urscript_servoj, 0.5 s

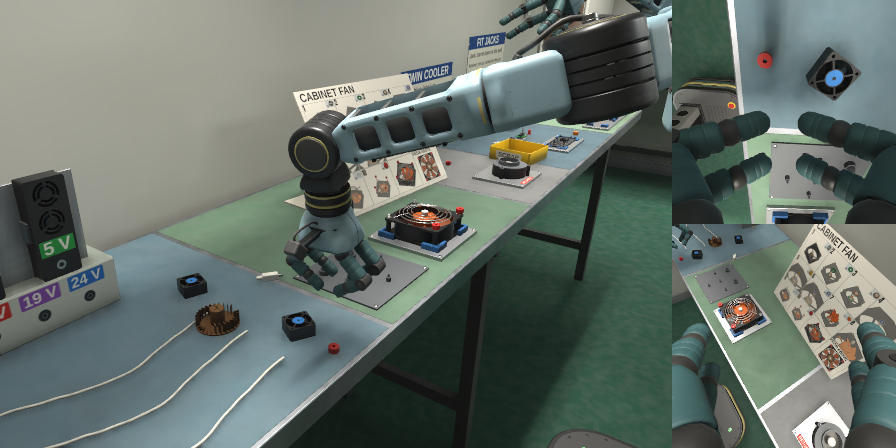R joints 48 75 -23 135 97 -62 89, 432 -145 387, 50 63 -60, 82 -56 9, 112, tips 19 -66 131, 19 66 131, -19 66 131, -19 -66 131. L joints 69 80 -89 69 -78 72 -10, 423 553 77, 1 -14 -99, 100 7 0, 17, tips 19 17 109, 19 -17 109, -19 -17 109, -19 17 109. Torso joints 782. Base. Camera 25 1089 462, 55 -74 -39, -80 -60 0
servoj([0.8405, 1.3096, -0.4074, 2.3619, 1.6916, -1.0826, 1.5542]) # right
rq_move(0) # right
set_thumb([0.019, -0.066, 0.131]) # right
set_index([0.019, 0.066, 0.131]) # right
set_middle([-0.019, 0.066, 0.131]) # right
set_ring([-0.019, -0.066, 0.131]) # right
servoj([1.2061, 1.3938, -1.5452, 1.2123, -1.3600, 1.2520, -0.1725]) # left
rq_move(215) # left
set_thumb([0.019, 0.017, 0.109]) # left
set_index([0.019, -0.017, 0.109]) # left
set_middle([-0.019, -0.017, 0.109]) # left
set_ring([-0.019, 0.017, 0.109]) # left
set_torso([0.782])
set_base([0.000, 0.000, 0.0000])

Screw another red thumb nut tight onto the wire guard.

servoj([1.0846, 1.3877, -1.5777, 1.1524, -1.2886, 1.0551, 0.2374]) # left
set_ring([-0.019, 0.017, 0.108]) # left
set_base([0.000, 0.000, -0.0001])
